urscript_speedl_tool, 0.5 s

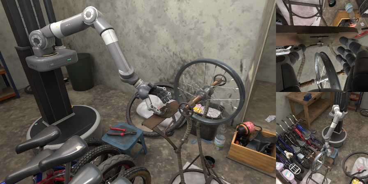R 113 527 843, 71 67 -21, 47 -23 85, 92, tips 0 -59 176, 30 56 178, 0 56 178, -30 57 178. Camera 1125, -3 46 89, 100 6 0

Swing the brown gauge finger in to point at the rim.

speedl(in_tool([-0.058, 0.024, 0.075, 0.00, 0.00, 0.00]), a=5)
rq_move(101)
set_thumb([0.000, 0.000, 0.000])
set_index([0.000, 0.000, 0.000])
set_middle([0.000, 0.000, 0.000])
set_ring([0.000, 0.000, 0.000])
